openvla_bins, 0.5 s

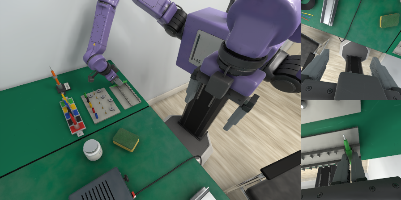R -175 -99 838, 35 38 85, -57 -64 52, 10. L 135 21 345, -7 67 74, -70 -57 44, 94. Base. Camera 600, 7 -67 -74

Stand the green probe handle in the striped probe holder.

114 96 76 90 84 164 18 128 128 128 128 128 128 255 128 128 128
